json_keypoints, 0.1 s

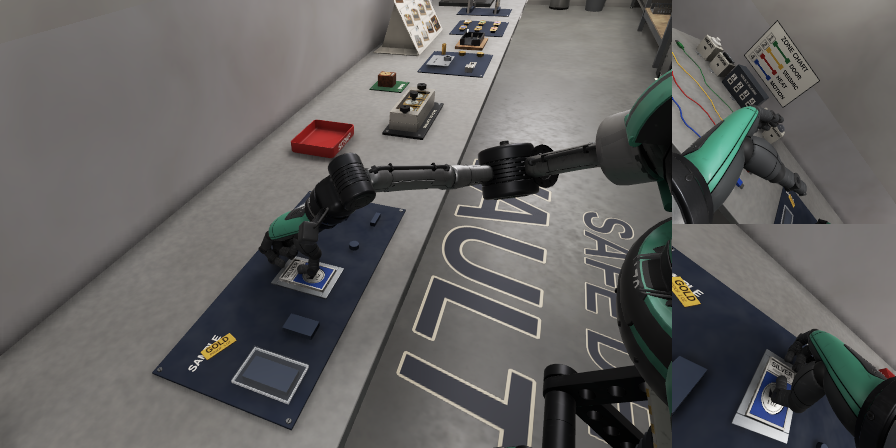R 590 -58 7, 3 0 -100, 100 -2 3, 13, tips 17 27 106, 17 67 107, 6 44 74, -10 41 66, -21 39 59. L 354 458 285, 71 -71 -1, -71 -71 3, 96, tips 15 12 123, 21 -106 124, 4 -106 125, -13 -107 122, -28 -104 102. Base. Camera 273 426 523, 35 -73 -59, -92 -40 -5
{"right": {"points": [587.1, -58.3, 126.9, 573.7, -57.4, 6.5, 606.6, -58.0, 7.3], "thumb": [17.2, 27.4, 106.4], "index": [17.4, 66.8, 107.4], "middle": [6.2, 43.9, 73.9], "ring": [-9.8, 40.7, 65.6], "little": [-21.4, 38.7, 59.3]}, "left": {"points": [268.9, 542.9, 286.6, 312.7, 417.0, 287.0, 394.7, 499.0, 283.6], "thumb": [15.0, 12.0, 123.1], "index": [21.1, -105.6, 124.2], "middle": [4.0, -106.2, 125.3], "ring": [-12.6, -106.9, 121.5], "little": [-28.1, -104.4, 102.2]}, "base": [0.0, 0.0, 0.000]}

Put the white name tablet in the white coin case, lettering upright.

{"right": {"points": [589.0, -58.1, 126.5, 575.7, -57.2, 6.1, 608.5, -57.8, 7.0], "thumb": [16.8, 27.3, 106.4], "index": [17.3, 66.7, 107.3], "middle": [6.2, 43.9, 73.5], "ring": [-9.8, 40.5, 65.2], "little": [-21.2, 38.6, 59.2]}, "left": {"points": [268.8, 542.9, 286.7, 312.6, 417.0, 287.1, 394.6, 498.9, 283.6]}, "base": [0.1, 0.2, 0.000]}
